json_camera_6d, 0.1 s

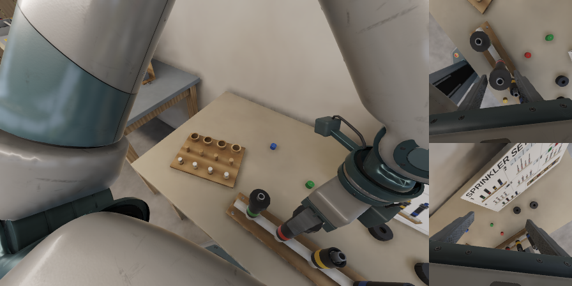R 566 -90 268, 0 64 77, 9 77 -64, 128. L 198 158 337, 0 64 77, 88 -36 30, 66. Base. Camera 568, 0 -64 -77
{"right": {"position": [0.566, -0.090, 0.268], "rotation": [0.996, -0.073, 0.056, 0.092, 0.765, -0.637], "gripper": 0.128}, "left": {"position": [0.198, 0.158, 0.337], "rotation": [-0.471, -0.676, 0.567, 0.882, -0.363, 0.299], "gripper": 0.066}, "base": [0.000, 0.000, 0.000]}

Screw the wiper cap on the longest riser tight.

{"right": {"position": [0.566, -0.090, 0.268], "rotation": [0.996, -0.073, 0.055, 0.092, 0.765, -0.637], "gripper": 0.128}, "left": {"position": [0.199, 0.159, 0.337], "rotation": [-0.471, -0.676, 0.566, 0.882, -0.363, 0.301], "gripper": 0.044}, "base": [0.000, 0.000, 0.000]}
